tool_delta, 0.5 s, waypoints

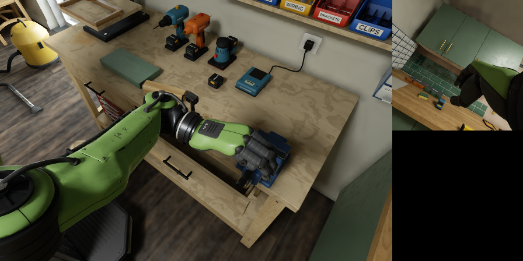R 120 397 220, 68 65 -33, 55 -75 -36, 30, tips 15 25 125, 21 69 126, 4 70 125, -12 70 122. Camera 1651, -1 80 60, 100 1 0

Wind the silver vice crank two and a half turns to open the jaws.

R493403584500500500501t500500500i500500500m500500500r500500500
